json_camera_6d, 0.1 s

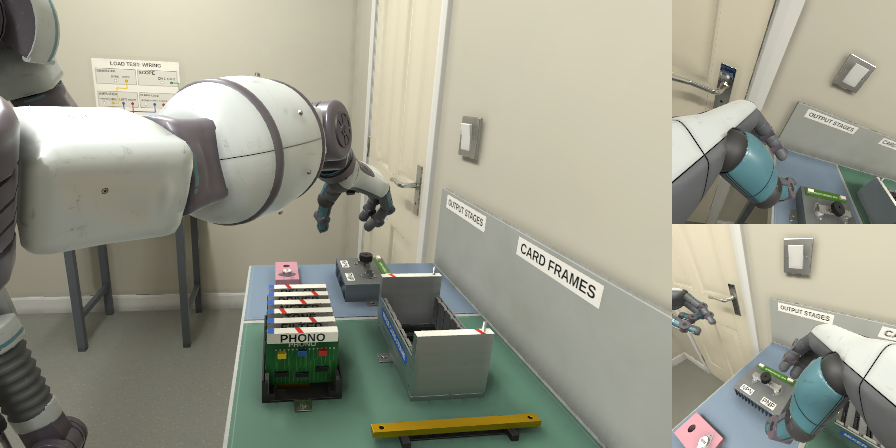R 19 -6 811, -23 67 71, 91 -11 40, 70, tips 21 13 153, 34 103 154, 9 103 155. L 27 -94 1097, 29 78 -56, -92 7 -38, 16, tips 21 -33 153, 23 -84 155, 9 -54 93. Base. Camera 407, 4 -96 -28
{"right": {"position": [0.019, -0.006, 0.811], "rotation": [-0.347, -0.733, 0.585, 0.910, -0.113, 0.398], "gripper": 0.070, "thumb": [0.021, 0.013, 0.153], "index": [0.034, 0.103, 0.154], "middle": [0.009, 0.103, 0.155]}, "left": {"position": [0.027, -0.094, 1.097], "rotation": [0.256, -0.627, -0.736, -0.923, 0.067, -0.378], "gripper": 0.016, "thumb": [0.021, -0.033, 0.153], "index": [0.023, -0.084, 0.155], "middle": [0.009, -0.054, 0.093]}, "base": [0.000, 0.000, 0.000]}

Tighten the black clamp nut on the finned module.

{"right": {"position": [0.005, -0.004, 0.776], "rotation": [-0.224, -0.847, 0.482, 0.942, -0.060, 0.331], "gripper": 0.070, "thumb": [0.021, 0.013, 0.153], "index": [0.034, 0.103, 0.154], "middle": [0.009, 0.103, 0.155]}, "left": {"position": [0.027, -0.094, 1.096], "rotation": [0.254, -0.627, -0.736, -0.924, 0.066, -0.376], "gripper": 0.016, "thumb": [0.021, -0.032, 0.153], "index": [0.023, -0.083, 0.154], "middle": [0.009, -0.055, 0.093]}, "base": [0.000, 0.000, 0.000]}
